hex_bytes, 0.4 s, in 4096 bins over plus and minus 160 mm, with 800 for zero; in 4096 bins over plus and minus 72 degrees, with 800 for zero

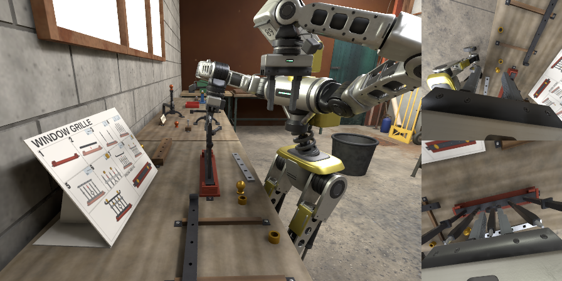R -11 213 851, -20 98 -1, -4 0 100, 26. L 180 87 578, 0 100 -1, -100 0 -4, 46. Base. Camera 408, 0 30 95, 100 -1 0

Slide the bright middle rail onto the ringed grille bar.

8088007D5800800800A7F800800800800800800951800800800
